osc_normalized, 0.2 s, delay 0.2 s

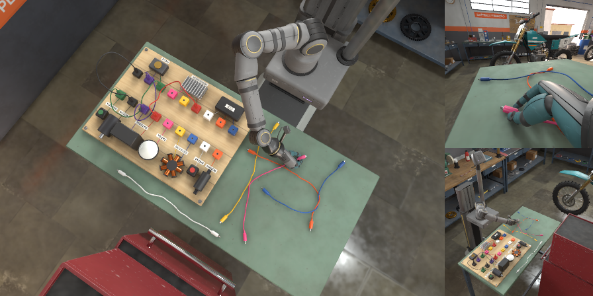R 416 204 -3, -56 43 -71, 61 80 0, 2, tips 13 29 105, 13 51 107, 5 37 62. Base. Camera 787 75 1159, -20 -12 -97, -53 85 0

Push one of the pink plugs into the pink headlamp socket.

[0.000, 0.000, 0.000, 0.000, 0.000, 0.000, 1.00, 0.005, 0.058, -0.029, 0.007, -0.040, -0.026, 0.000, 0.000, -0.006, 0.000, 0.000, 0.000]
